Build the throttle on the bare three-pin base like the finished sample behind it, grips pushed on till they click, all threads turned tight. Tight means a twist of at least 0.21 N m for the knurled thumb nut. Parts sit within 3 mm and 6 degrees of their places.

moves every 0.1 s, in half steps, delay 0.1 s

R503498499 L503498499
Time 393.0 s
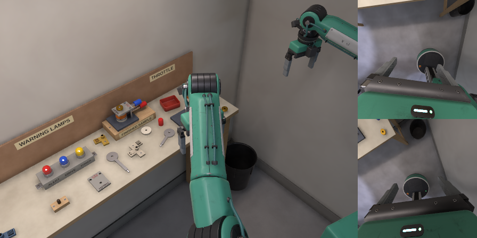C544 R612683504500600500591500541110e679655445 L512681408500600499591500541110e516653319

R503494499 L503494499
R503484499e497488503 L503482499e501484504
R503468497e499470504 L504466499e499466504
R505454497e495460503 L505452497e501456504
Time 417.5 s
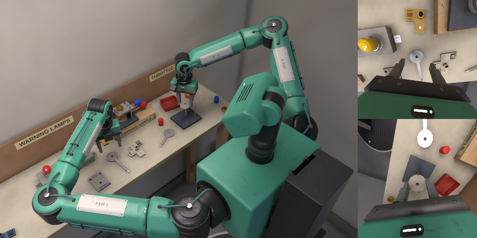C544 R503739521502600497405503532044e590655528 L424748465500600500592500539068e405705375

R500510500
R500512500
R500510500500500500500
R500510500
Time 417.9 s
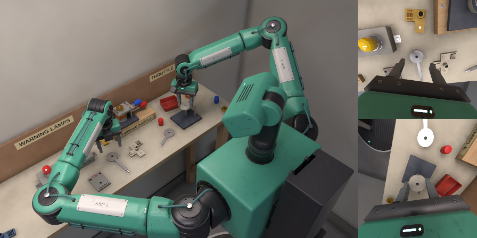C544 R503742521503600497405504532044e589656529 L424748465500600500592500539068e405705375

R500510500
R500510500
R500510500
R500508500501500503500
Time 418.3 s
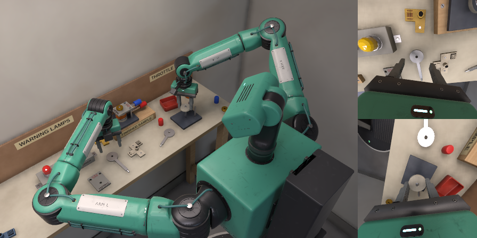C544 R503744521503600497405504532044e588657529 L424748465500600500592500539068e405705375

R500508500503500503500
R500508500503500503500
R500508500503500503500e500516506
R501506498503500503500e503522509
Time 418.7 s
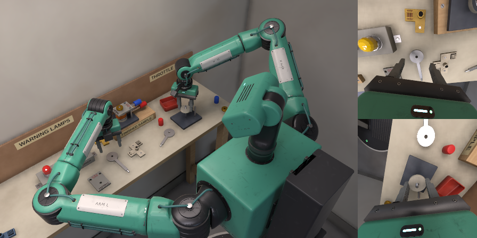C544 R503746521502600498405502532044e589658529 L424748465500600500592500539068e405705375

R501508498503500503500e502524511
R501508498
R501508498
R501510498
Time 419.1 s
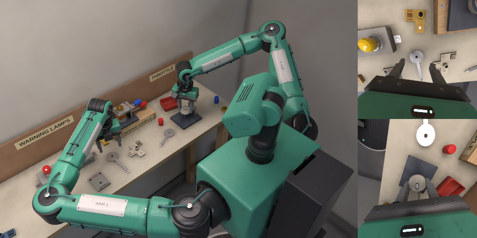C544 R503748521500600500405500532044e590661531 L424748465500600500592500539068e405705375

R501510498
R500510500
R500508500
R500508500
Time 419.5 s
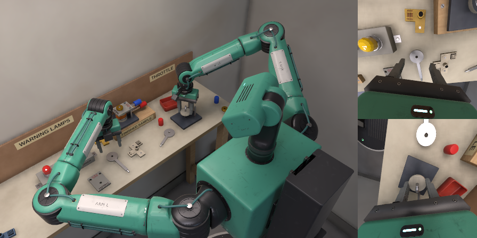C544 R503751521500600500405500532044e589663532 L424748465500600500592500539068e405705375

R501510498
R501510498
R501510498
R501510498
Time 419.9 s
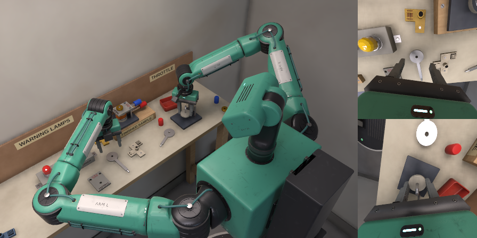C544 R503753521500600500405500532044e589664532 L424748465500600500592500539068e405705375

R500510500
R500508500
R500508500
R501510498
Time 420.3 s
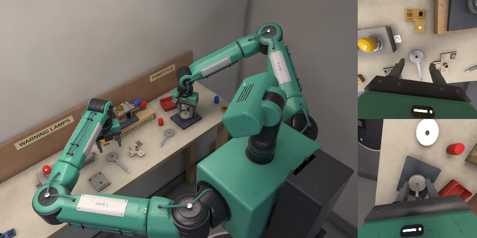C544 R503755521500600500405500532044e588665532 L424748465500600500592500539068e405705375

R501510498
R500510500
R500508500
R501506498
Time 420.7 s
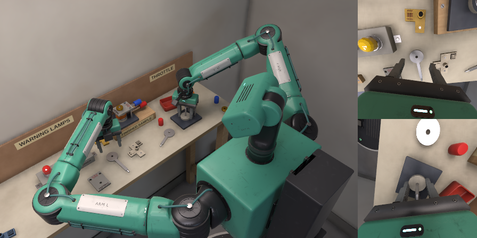C544 R503758521500600500405500532044e587666533 L424748465500600500592500539068e405705375

hold
hold
L501508498
L499516496502502501500
L497532495
